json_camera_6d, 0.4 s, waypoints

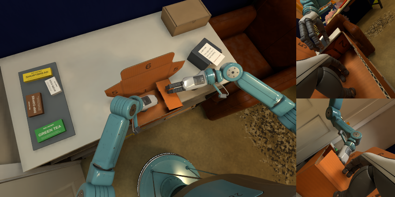R 113 -38 667, -57 18 80, -80 12 -59, 48, tips 15 15 124, 21 78 126, 4 79 125. L -6 39 711, -12 25 96, -84 50 -24, 32, tips 15 -26 124, 22 -79 127, 4 -67 125. Base. Camera 1454, 8 -32 -95
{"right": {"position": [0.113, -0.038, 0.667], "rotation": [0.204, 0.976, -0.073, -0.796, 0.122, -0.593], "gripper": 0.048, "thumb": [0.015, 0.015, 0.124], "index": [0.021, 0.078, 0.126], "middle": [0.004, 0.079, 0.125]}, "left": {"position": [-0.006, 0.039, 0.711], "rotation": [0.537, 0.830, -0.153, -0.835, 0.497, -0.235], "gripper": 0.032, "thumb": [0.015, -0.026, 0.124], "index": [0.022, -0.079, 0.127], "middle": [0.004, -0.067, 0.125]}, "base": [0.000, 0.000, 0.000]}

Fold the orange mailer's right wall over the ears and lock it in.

{"right": {"position": [0.094, -0.037, 0.690], "rotation": [0.207, 0.978, -0.006, -0.857, 0.178, -0.484], "gripper": 0.050, "thumb": [0.015, 0.015, 0.124], "index": [0.020, 0.080, 0.125], "middle": [0.004, 0.079, 0.125]}, "left": {"position": [-0.014, 0.049, 0.724], "rotation": [0.532, 0.832, -0.157, -0.831, 0.478, -0.283], "gripper": 0.021, "thumb": [0.015, -0.027, 0.124], "index": [0.021, -0.056, 0.123], "middle": [0.004, -0.068, 0.125]}, "base": [0.000, 0.000, 0.000]}
